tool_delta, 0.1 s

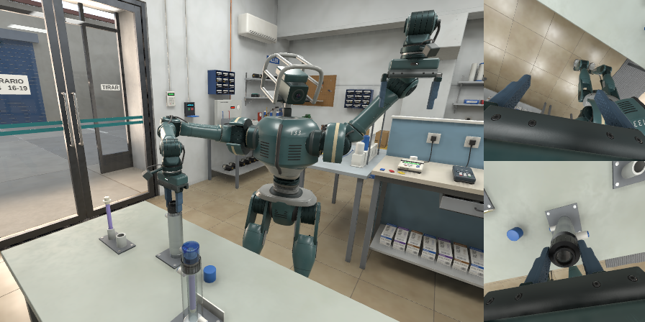R -231 390 807, 0 100 0, -78 0 63, 46. L 472 23 739, 0 100 0, -92 0 38, 110. Base. Camera 593, 1 26 96, 100 -2 0

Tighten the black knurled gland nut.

R499499500500500555494 L500500500 B500500500
